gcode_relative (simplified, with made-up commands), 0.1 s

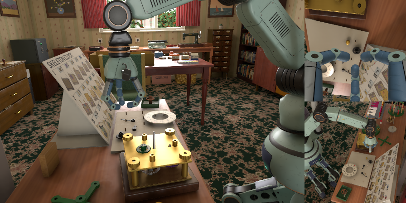R 483 282 134, 0 1 -100, 99 12 0, 24, tips 0 -20 132, 17 10 132, -17 10 132. Base. Camera 200 816 360, 32 -89 -33, -94 -33 -2

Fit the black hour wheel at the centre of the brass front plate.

G91 G1 X8.5 Y-8.7 Z-16.5 A0.1 B0.2 C4.9 S24.6
